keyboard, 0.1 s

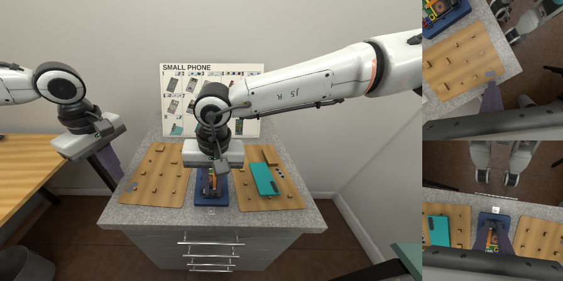R 5 378 236, 0 100 0, -100 0 2, 21. L -268 353 271, -1 100 0, -39 0 -92, 0. Base. Head 0 40. Camera 419, 0 64 77, 100 0 0

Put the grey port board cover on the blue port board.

R> f1 x2
